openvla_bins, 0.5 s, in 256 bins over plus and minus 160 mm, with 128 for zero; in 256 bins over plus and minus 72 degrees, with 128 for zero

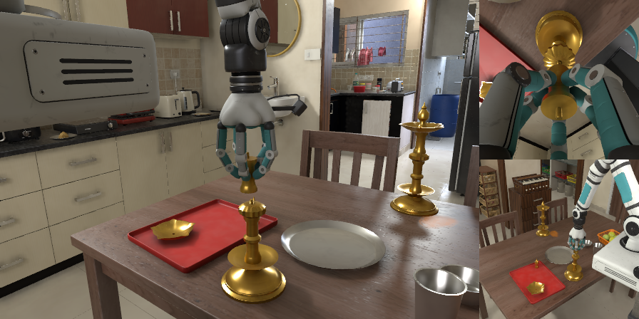R 16 22 654, 3 97 25, -77 18 -61, 21, tips 0 -19 145, 17 -6 146, 11 15 146, -11 15 146, -18 -6 145. Base. Camera 430, -3 -97 -25

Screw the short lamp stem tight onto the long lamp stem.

132 139 131 128 128 128 10 128 128 128 128 128 128 128 128 128 128 128 128 128 128 128 128 128 128
